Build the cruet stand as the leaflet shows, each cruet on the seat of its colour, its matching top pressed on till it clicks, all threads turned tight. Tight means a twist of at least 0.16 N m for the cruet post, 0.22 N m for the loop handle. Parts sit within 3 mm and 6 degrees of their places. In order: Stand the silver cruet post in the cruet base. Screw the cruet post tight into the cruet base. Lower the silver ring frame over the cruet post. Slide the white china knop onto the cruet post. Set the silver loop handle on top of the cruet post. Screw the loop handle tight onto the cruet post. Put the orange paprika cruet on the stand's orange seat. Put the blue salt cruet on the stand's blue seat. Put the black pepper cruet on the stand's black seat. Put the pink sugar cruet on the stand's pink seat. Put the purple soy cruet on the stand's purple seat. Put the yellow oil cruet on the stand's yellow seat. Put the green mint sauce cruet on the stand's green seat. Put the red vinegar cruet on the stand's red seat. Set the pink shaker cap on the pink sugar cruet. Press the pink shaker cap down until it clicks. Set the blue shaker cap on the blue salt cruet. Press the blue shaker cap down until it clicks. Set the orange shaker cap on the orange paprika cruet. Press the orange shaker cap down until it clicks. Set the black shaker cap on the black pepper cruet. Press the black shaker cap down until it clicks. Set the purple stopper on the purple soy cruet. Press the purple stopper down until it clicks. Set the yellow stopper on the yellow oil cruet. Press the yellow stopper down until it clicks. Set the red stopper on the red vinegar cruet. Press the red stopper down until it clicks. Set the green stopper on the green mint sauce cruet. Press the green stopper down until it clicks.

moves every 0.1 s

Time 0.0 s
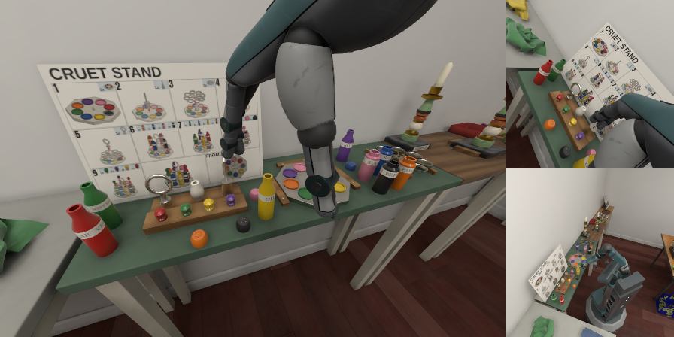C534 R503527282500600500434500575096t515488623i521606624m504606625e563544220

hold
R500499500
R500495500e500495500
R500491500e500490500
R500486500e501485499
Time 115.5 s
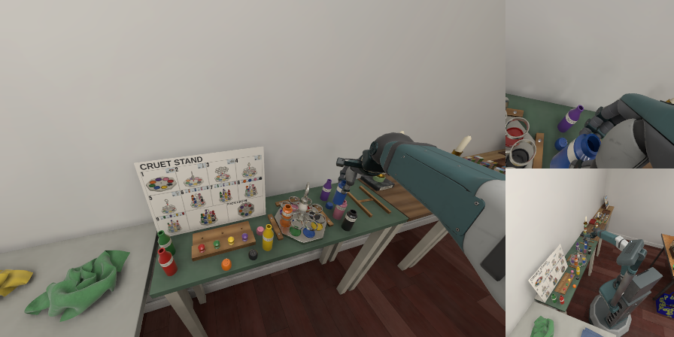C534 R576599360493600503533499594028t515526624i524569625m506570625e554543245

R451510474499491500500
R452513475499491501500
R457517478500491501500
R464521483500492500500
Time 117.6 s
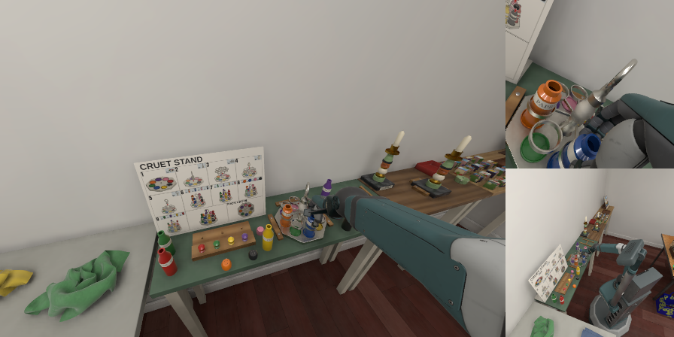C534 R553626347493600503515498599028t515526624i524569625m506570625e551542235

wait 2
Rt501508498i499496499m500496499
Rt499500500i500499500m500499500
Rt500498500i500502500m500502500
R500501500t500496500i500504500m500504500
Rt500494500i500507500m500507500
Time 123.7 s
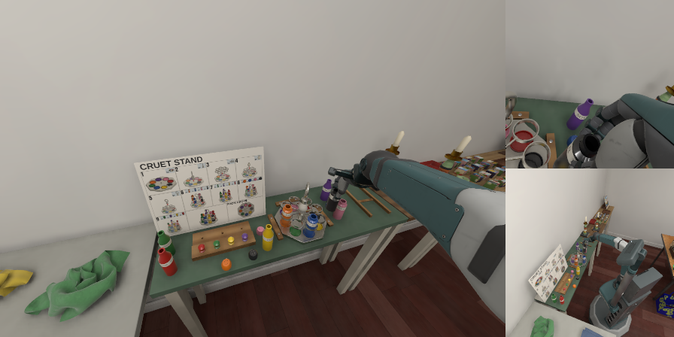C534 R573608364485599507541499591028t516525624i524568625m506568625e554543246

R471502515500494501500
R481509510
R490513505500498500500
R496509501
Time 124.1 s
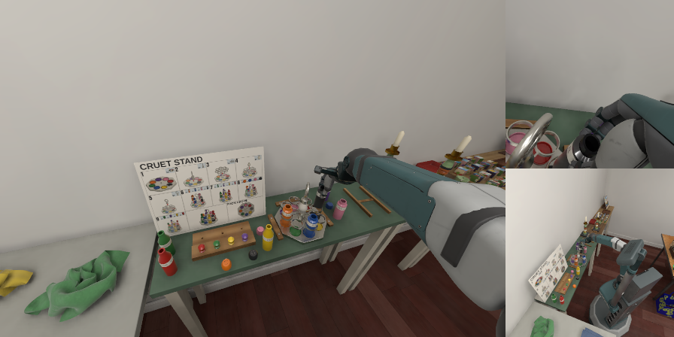C534 R565611368484599506536500593028t516525624i524568625m506568625e554544250

hold
hold
hold
R500501501
R501503501
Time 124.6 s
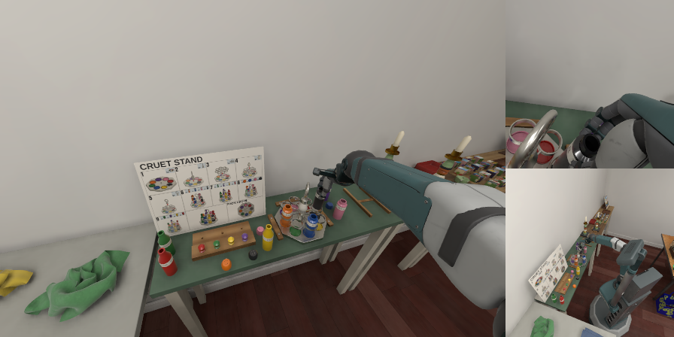C534 R565612368484599506535500594028t516525624i524568625m506568625e554544251

R501504501
R500505500
R500507499
R500511499
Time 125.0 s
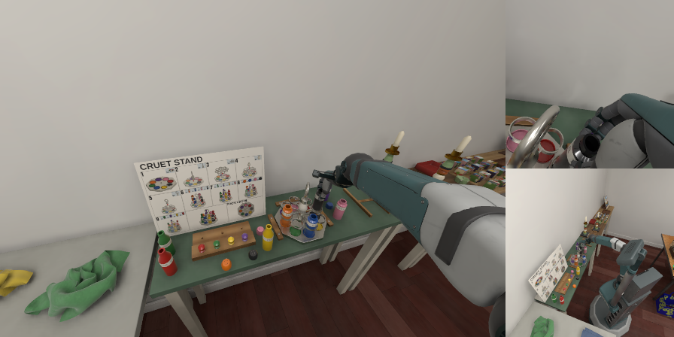C534 R565615368484599506535500594028t516525624i524568625m506568625e554544251

R500516500
R500519500
R500519500
R500516499
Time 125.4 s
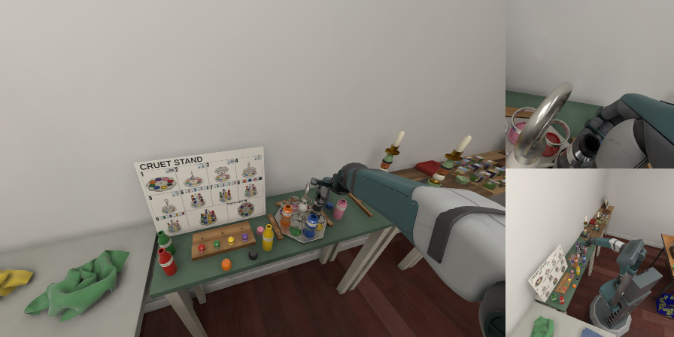C534 R565622368484599506535500594028t516525624i524568625m506568625e554545253

R500512499
R500508500
R500504500
hold
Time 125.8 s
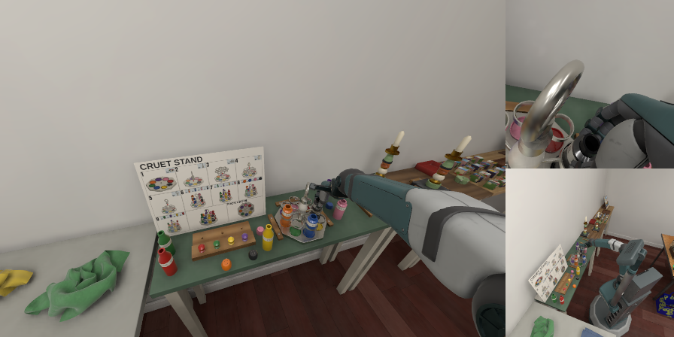C534 R565626368484599506535500594028t516525624i524568625m506568625e554545254

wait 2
Rt500507499i499496499m500497499
Rt499500500i500499500m500499500
Rt500498500i500502500m500502500
Rt500496500i500504500m500504500
Rt500495500i500506500m500507500
Rt500495500i500506500m500506500
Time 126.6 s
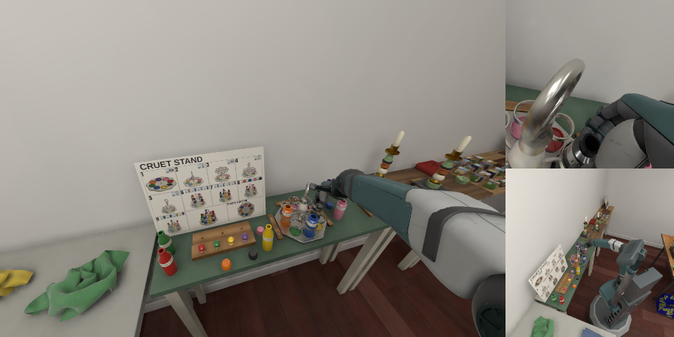C534 R565626368484599506535500594037t515520624i524572625m506572625e554545254

Rt500497500i500504500
Rt500499500
R500495500
R500487500
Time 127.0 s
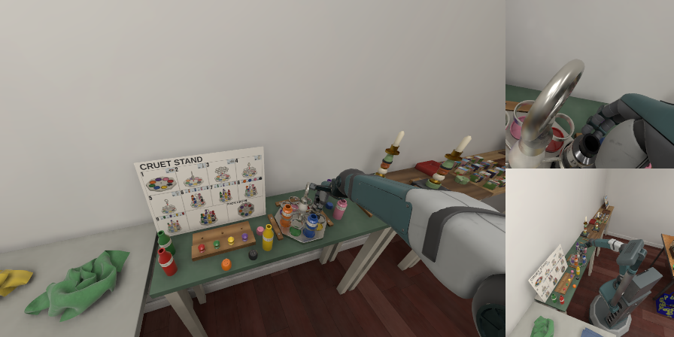C534 R565625368484599506535500594043t515518624i524576625m506576625e554545254

R501480500
R501477500
R503478500499499499500
R508481501498497497500
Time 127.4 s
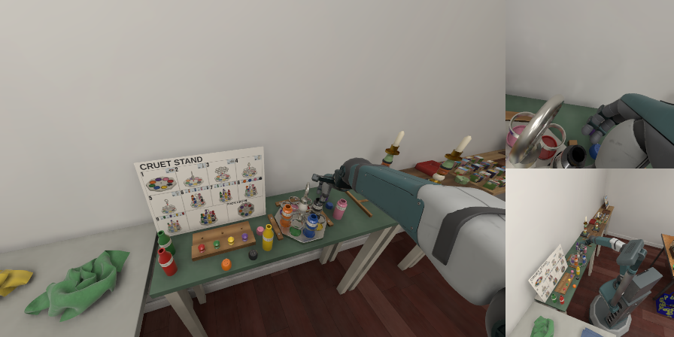C534 R565616368485599505535500594043t515518624i524576625m506576625e554544252

R515486502497495494500
R522491503495492492500
R528495504493489490500
R532499504492488489500
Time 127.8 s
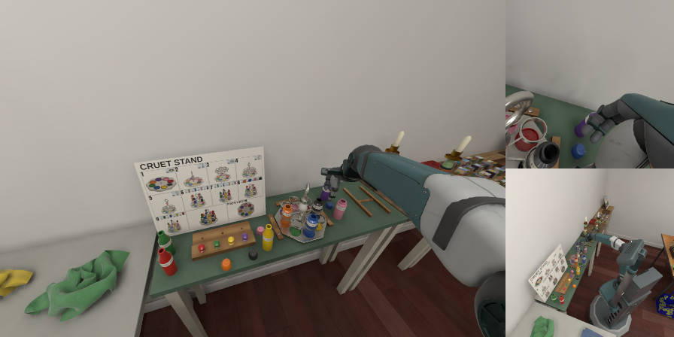C534 R574612369496600497524504597043t515518624i524576625m506576625e556545256

R532504503492488490500
R530508503493488491500
R525512503495490493500
R517514501496493495500
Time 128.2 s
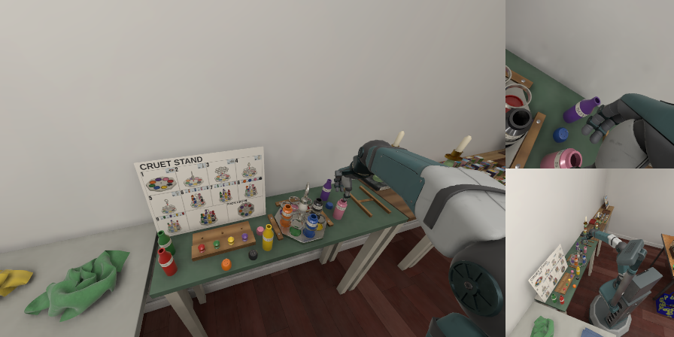C534 R587615370510599487509512599043t515518624i524576625m506576625e560548263

R510512500498496497500
hold
hold
hold
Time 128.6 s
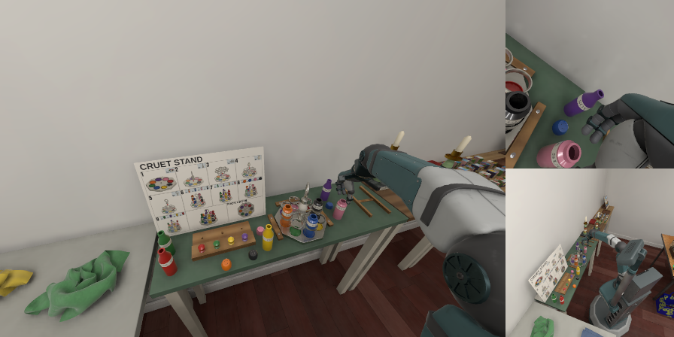C534 R589618370513598486505513599043t515518624i524576625m506576625e560549264

hold
R500506500
R500513500
R500518500
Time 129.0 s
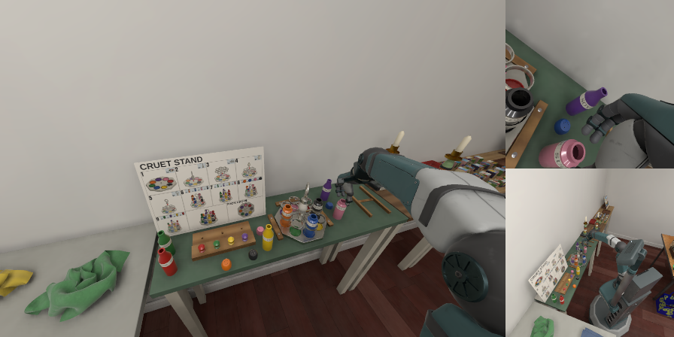C534 R589622370513598486506513599043t515518624i524576625m506576625e561549265

R500520500
R500518500
R500515500
R500508500
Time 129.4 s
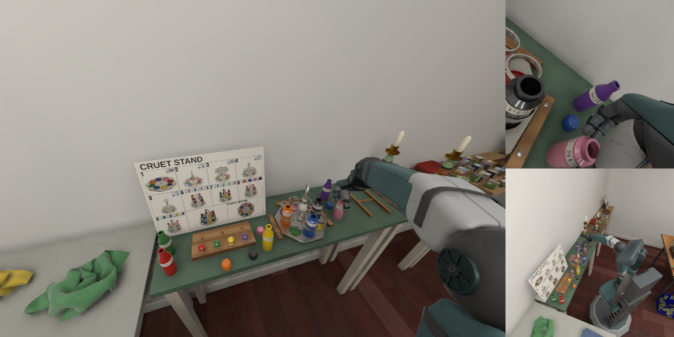C534 R590629370513598486506513599043t515518624i524576625m506576625e561550266

hold
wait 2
Rt500505500i500495500m501496500
hold
Rt500505500m500496500
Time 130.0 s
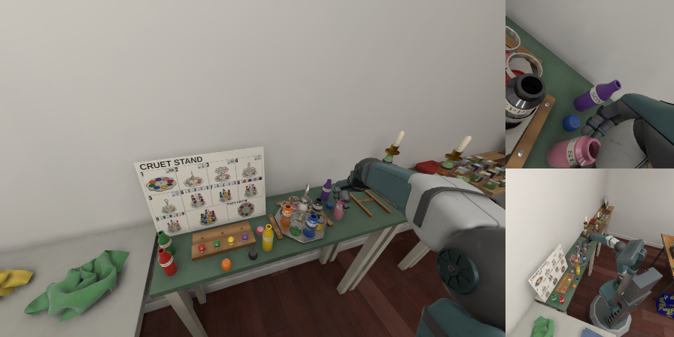C534 R589629370513598486506513599037t515521624i524573625m507573625e561550267

Rt500504500i500496500m500496500
Rt500503500i500496500m500496500
Rt500499500i500496500m500496500
Rt500501500i499500500m500501500
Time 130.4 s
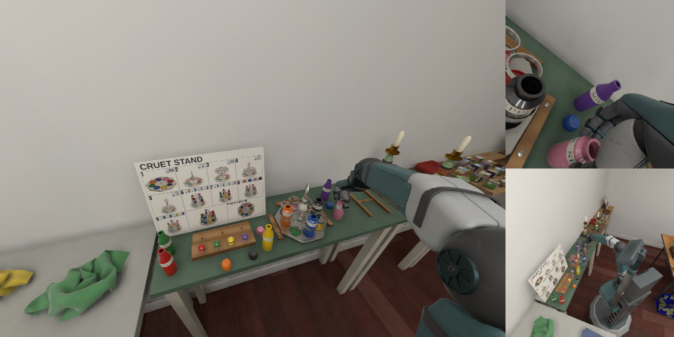C534 R589629370513598486506513599032t515522624i524569625m507569625e561550267

Rt500507499i499498500m500499500
Rt501514497i499496499m500496499
Rt501516496i499493498m500493498
R499496500
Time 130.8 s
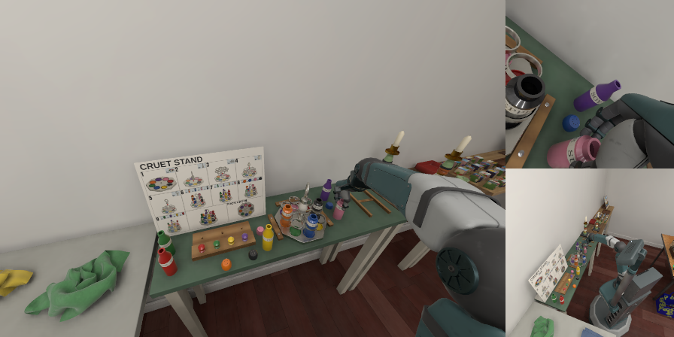C534 R589629370513598486506513599029t515525624i524570625m507569625e561550267

R499488500t501514497i499491498m499491497
R494479503500499500500
R485474507500497500500
R476472512500494500500m500493497
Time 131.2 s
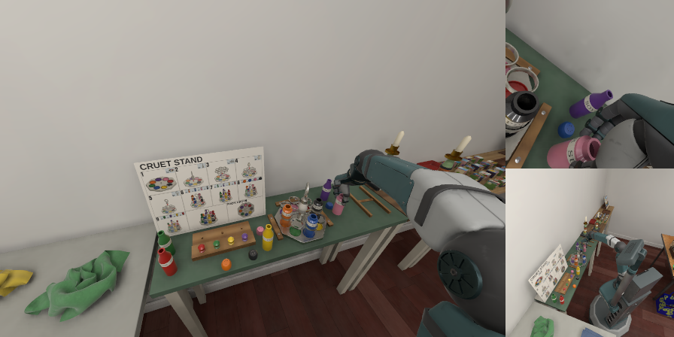C534 R586621371513598486503513599029t515525624i524569625m506568625e560549266

R468473516500493500500
R462475518500492500500
R458478519500492500500
R455481517500491500500
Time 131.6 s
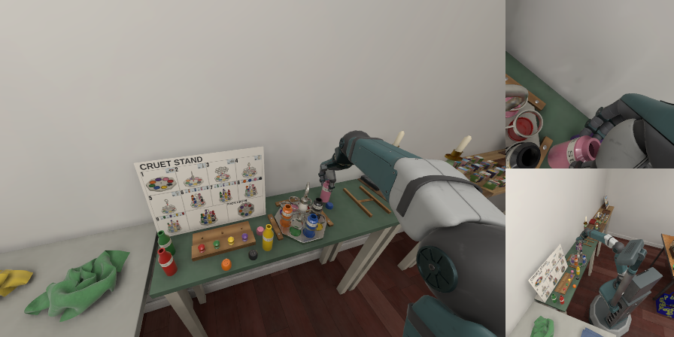C534 R574611378515598488494513599029t515525624i524569625m506568625e557550269

R453485514500491500500
R454489508500491500500
R456494501500492500500
R463500496500494501500
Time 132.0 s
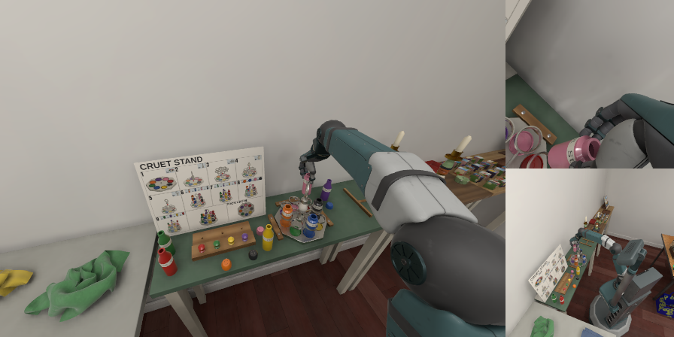C534 R553606383517598490479514597029t515525624i524569625m506568625e552552272

R471507492500495501500
R481512492500497500500
R489515494500498500500
R496512497
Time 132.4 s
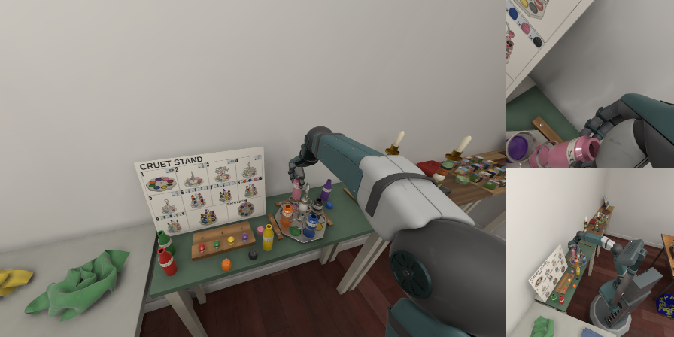C534 R544610380517598491474514596029t515525624i524569625m506568625e550550270

R498506499
hold
hold
hold
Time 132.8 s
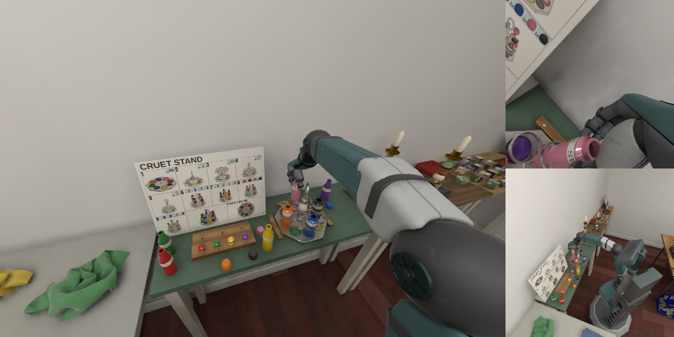C534 R544612380517598491474514596029t515525624i524569625m506568625e550550269

R501504500500503502500
R501508500501506504500t500515496m500494498
R501510500501505503500
R501511500
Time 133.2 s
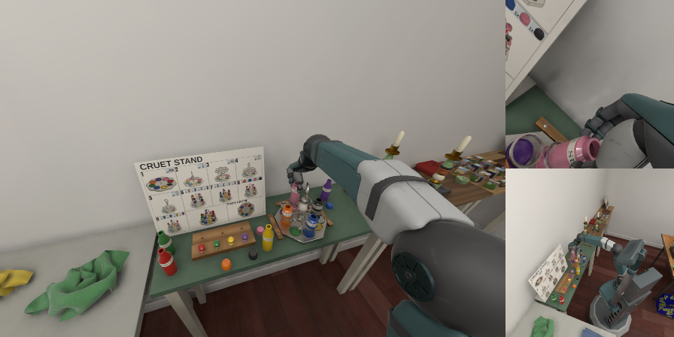C534 R544615380513599491479512597029t515525624i524569625m506569625e550550269

R501516500
R500519500
R500518500
R500516500
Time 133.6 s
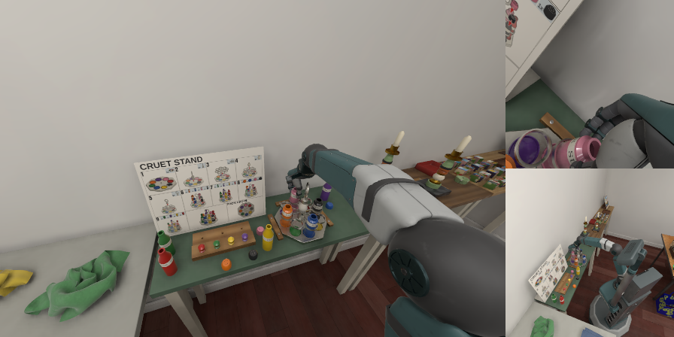C534 R544623380513599491479512597029t514525624i524569625m506569625e550551270

R501512499
R500508500
R500504500
hold
hold
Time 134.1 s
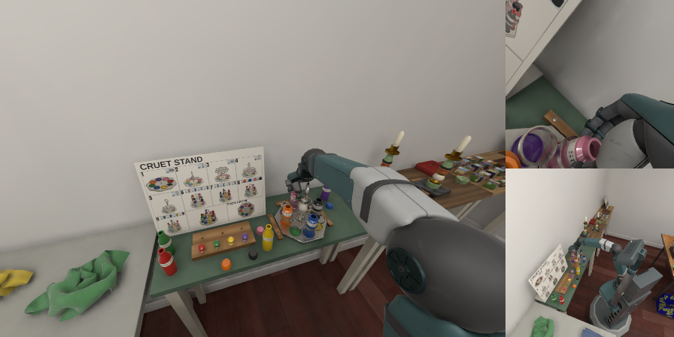C534 R544626380513599491479512597029t514525624i524569625m506569625e550551271

Rt501508498i500496499m500496499
Rt501500500i500499500m500499500
Rt500498500i500502500m500502500
Rt500496500i500505500m500505500
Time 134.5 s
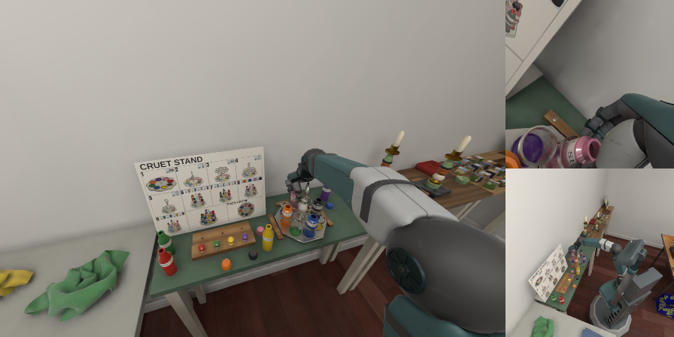C534 R544626380513599491479512597032t515522624i524570625m506570625e550551271

hold
hold
hold
hold
R500495500m500501500
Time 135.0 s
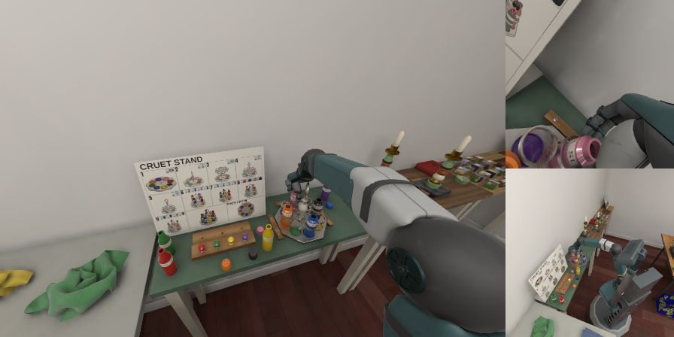C534 R544626380513599491479512597039t514520624i524574625m506573625e550551271

R500487500
R500480499t501499500
R500477500i500501500
R502477503500501500500
